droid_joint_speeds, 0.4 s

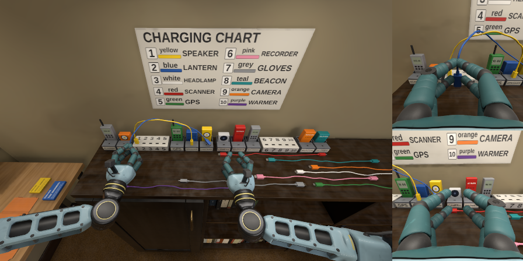R joints 30 49 -81 122 124 75 11, 487 -141 108, 100 1 -1, 1 -100 0, 20, tips 19 -19 131, 19 18 131, -19 19 131, -19 -18 131. L joints 45 69 -92 125 127 68 27, 510 245 127, 100 -1 1, -1 -100 0, 0, tips 19 3 131, 19 -6 132, -19 -13 130, -19 13 130. Torso joints 871. Base. Head 0 43. Camera 135 1 576, 73 0 -68, 0 -100 0

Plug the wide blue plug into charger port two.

[-0.03, 0.33, 0.02, 0.16, -0.02, -0.07, 0.16, 0.82, 0.000, 0.000, 0.000, 0.000, 0.000, 0.000, 0.000, 0.000, 0.000, 0.000, 0.000, 0.000, -0.05, 0.20, -0.03, 0.32, -0.01, 0.08, -0.08, 1.00, 0.000, 0.000, 0.000, 0.000, 0.000, 0.000, 0.000, 0.000, 0.000, 0.000, 0.000, 0.000, 0.000, 0.000, 0.000, 0.000, 0.00, 0.00]
